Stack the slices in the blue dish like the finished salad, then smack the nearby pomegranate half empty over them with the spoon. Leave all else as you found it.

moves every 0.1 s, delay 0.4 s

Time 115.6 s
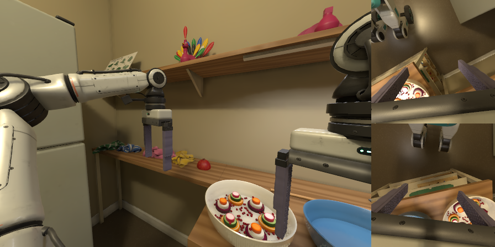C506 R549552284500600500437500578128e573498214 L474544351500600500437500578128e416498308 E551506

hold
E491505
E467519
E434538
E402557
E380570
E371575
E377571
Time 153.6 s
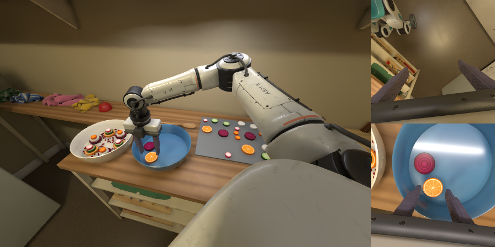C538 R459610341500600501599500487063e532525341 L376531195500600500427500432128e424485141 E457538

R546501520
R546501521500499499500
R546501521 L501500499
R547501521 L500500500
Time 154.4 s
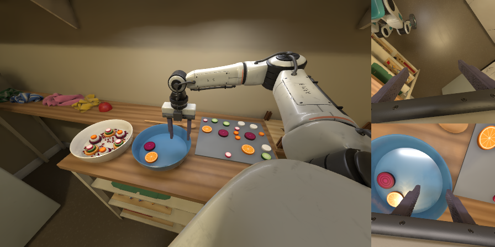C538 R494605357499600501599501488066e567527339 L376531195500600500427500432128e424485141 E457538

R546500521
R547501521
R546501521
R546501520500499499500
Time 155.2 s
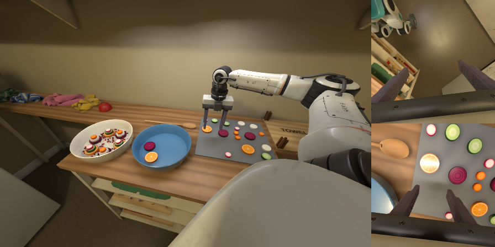C538 R536605375499600500599501488070e594538327 L376531195500600500427500432128e424485141 E457538

hold
hold
hold
R499511499
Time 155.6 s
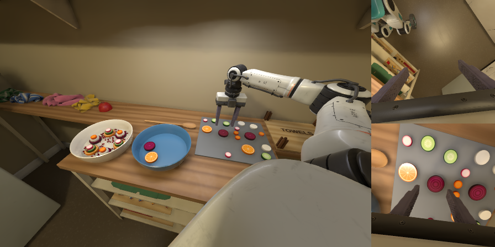C538 R552606382499600500599501489070e599540323 L376531195500600500427500432128e424485141 E457538

R499523499
R499531499
R499532499
R500526499
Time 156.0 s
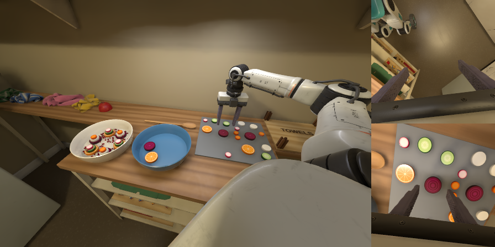C538 R553605382500600500599500489070e599540323 L376531195500600500427500432128e424485141 E457538

R500517500
R500508501
hold
hold
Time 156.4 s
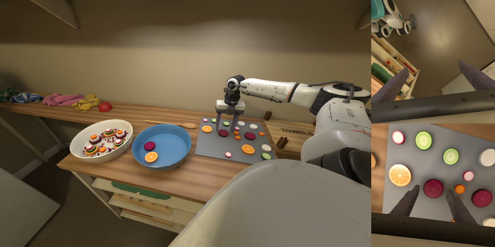C538 R552618382500600500599500489070e598541323 L376531195500600500427500432128e424485141 E457538

R500499500500500500497
hold
R500500500
R500500500500500500497
hold
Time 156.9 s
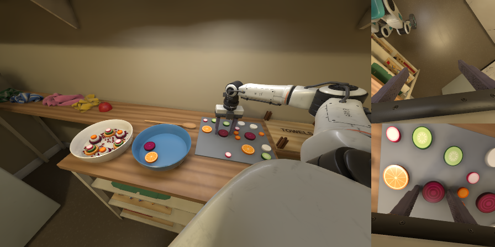C538 R552622382500600500599500489070e598541324 L376531195500600500427500432128e424485141 E457538

R500500500500500500497
hold
R500500500500500500497
hold
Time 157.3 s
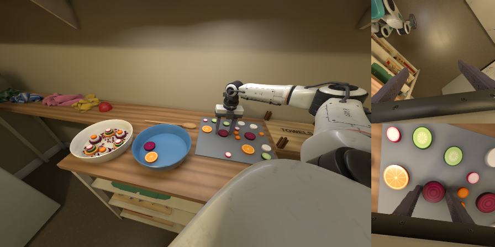C538 R552622382500600500599500489064e598541324 L376531195500600500427500432128e424485141 E457538

R500500500500500500497
hold
hold
R500500500500500500497
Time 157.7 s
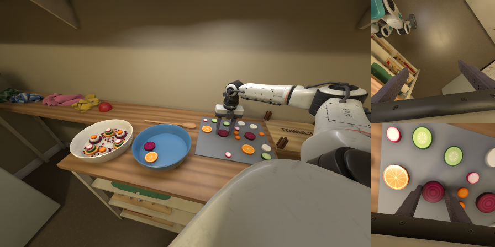C538 R552622382500600500599500489058e598541324 L376531195500600500427500432128e424485141 E457538

hold
R500499500
R500493499500500500497
R497486498
R489478493500498500500
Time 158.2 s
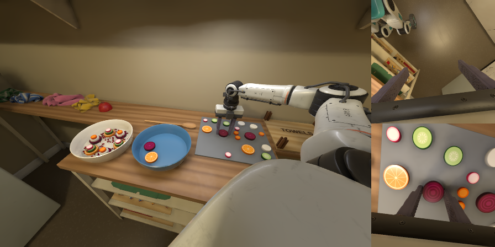C538 R552622382500600500599500489055e598541324 L376531195500600500427500432128e424485141 E457538

R479472488500496500497
R471471483500494500500
R465474479500492500500
R461482477499492500500e487490510
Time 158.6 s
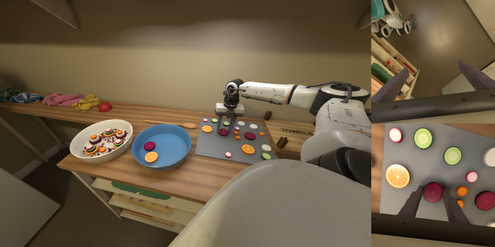C538 R552619382500600500599500489052e598541323 L376531195500600500427500432128e424485141 E457538

R458491475499492500497e483488512
R457498474500492500496e481488513
R457500474500491500508
R457500474499491500500
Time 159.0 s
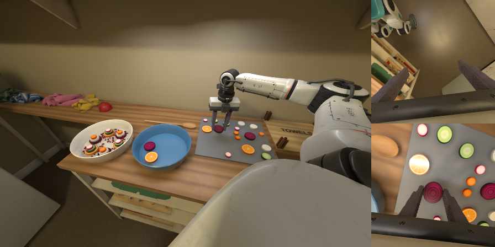C538 R540607374500600501600500498050e597539324 L376531195500600500427500432128e424485141 E457538

R457501474499491500508
R456501474500491501500
R456501474500491501500e467487513
R456501474499491501508e464486512
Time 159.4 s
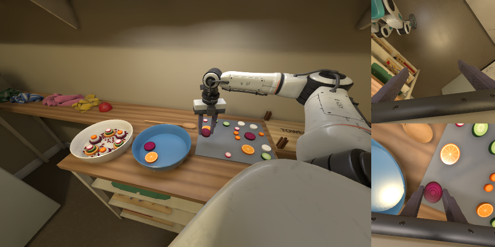C538 R521605363501600501599499511047e589534330 L376532195500600500427500432128e424485141 E457538

R457500475499492501500
R457501474500492501500
R458501475500492500500
R466500480500493500500
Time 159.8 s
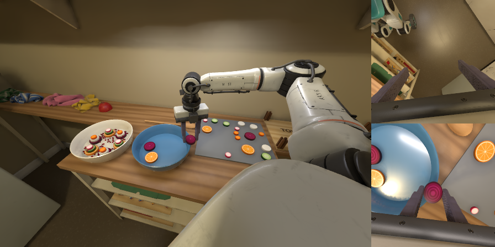C538 R502605352501600501597499525048e574529337 L376531195500600500427500432128e424485141 E457538

R477500486500495501500
R489500493
hold
hold
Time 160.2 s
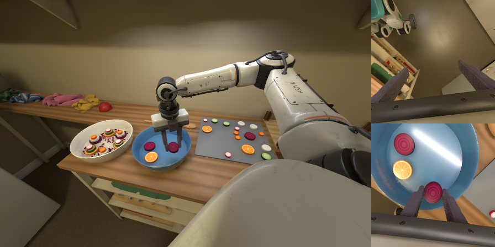C538 R482606340501600501593499537047e556525341 L376531195500600500427500432128e424485141 E457538

R500500500 L500500499
R500502500
R500511501
R501522502e497505501 L500500501
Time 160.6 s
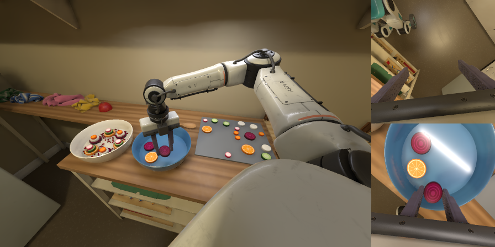C538 R476606336500600501591500541047e550525342 L376531195500600500427500432128e424485141 E457538

R501530502499499500500
R501532502
R501526500
R500516500500500500515
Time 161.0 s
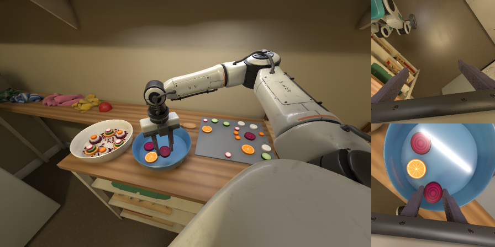C538 R476608337500600501591500541047e550526342 L376531195500600500427500432128e424485141 E457538

R499507500
hold
hold
hold
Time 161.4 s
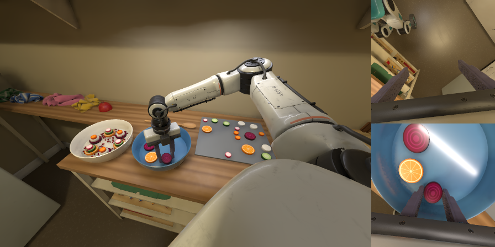C538 R477621337500600499591500542047e548530343 L376531195500600500427500432128e424485141 E457538

hold
R500498500
R500491500
R500482500
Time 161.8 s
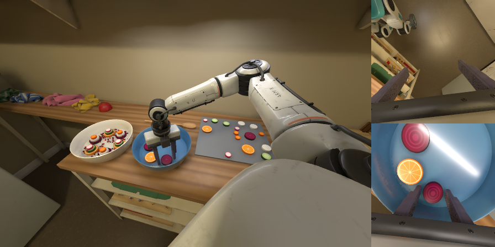C538 R476622337500600499591500542062e547531343 L376531195500600500427500432128e424485141 E457538

R501469501
R504461504500501500503
R514468513
R524481524500500500504e526494496
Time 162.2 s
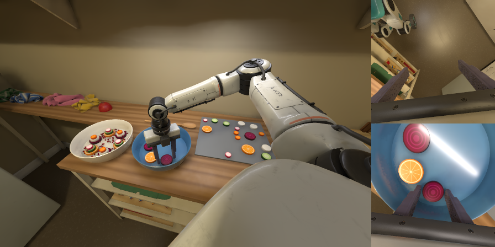C538 R476620337500600499591500542062e548530343 L376531195500600500427500432128e424485141 E457538

R532492533
R537499537
R539501538
R539501539500500499504
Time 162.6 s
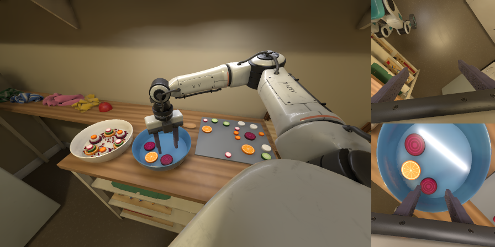C538 R481606341500600500591500541065e553526342 L376531195500600500427500432128e424485141 E457538

R538501539
R538501538e520504493
R538501538e516503494
R538501538501500500504e513503495
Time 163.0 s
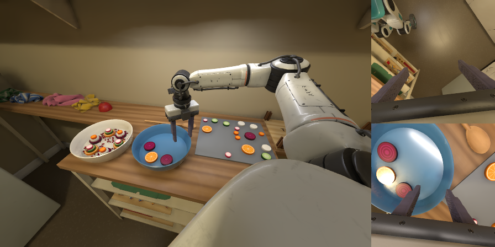C538 R497605357500600499591501541070e568528339 L376531195500600500427500432128e424485141 E457538

R538501539e510504496
R537501538
R530501530
R521500521501500499500
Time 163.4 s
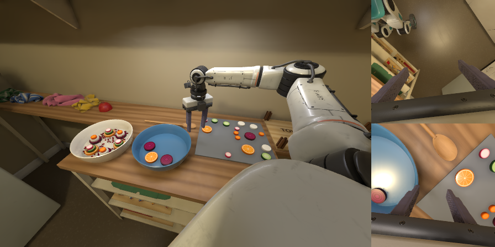C538 R514605375500600499591501541074e577531336 L376531195500600500427500432128e424485141 E457538

R510500511
hold
hold
hold
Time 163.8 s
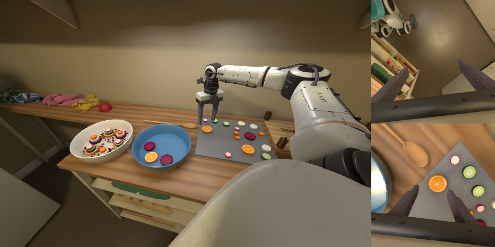C538 R529605389500600499591501541074e580532335 L376531195500600500427500432128e424485141 E457538

R500510500
R500522500
R500531499
R500533499
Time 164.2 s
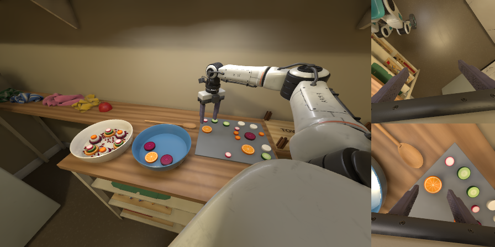C538 R530606391500600500591500541074e580533335 L376531195500600500427500432128e424485141 E457538

R500526499
R500517500
R500508500
hold
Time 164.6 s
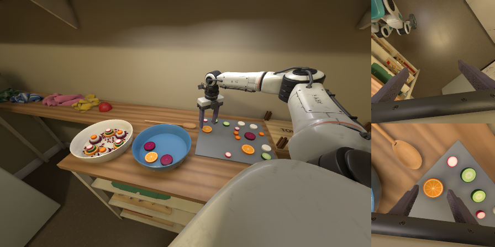C538 R530616391501600500591500541074e579535336 L376531195500600500427500432128e424485141 E457538

hold
R500500500501501500497
R500500500501501500496
R500500500500500500500
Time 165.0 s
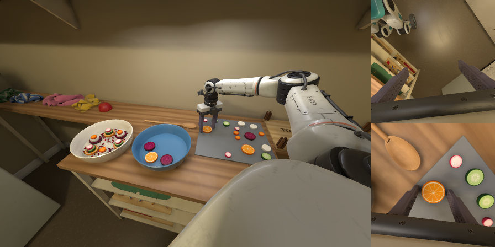C538 R530622391500600500591500541074e578537336 L376531195500600500427500432128e424485141 E457538

hold
R500500500500500500497
hold
R500499500500500500497
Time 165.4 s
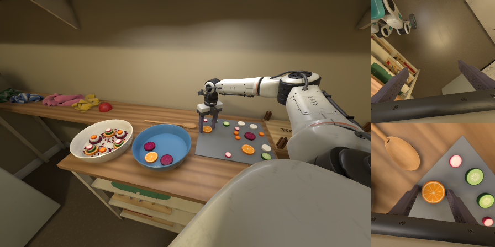C538 R530622391500600501591499540071e579537336 L376531195500600500427500432128e424485141 E457538

hold
R500500500500500500497
hold
R500500500500500500497
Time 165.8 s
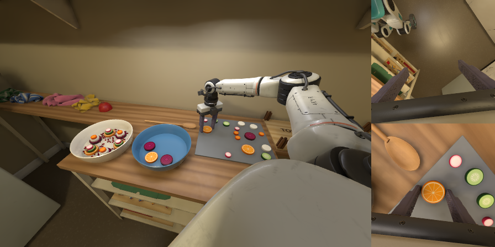C538 R530622391500600501591499540064e579537336 L376531195500600500427500432128e424485141 E457538

hold
R500499500
R500493500500499500500
R498485498500498500500
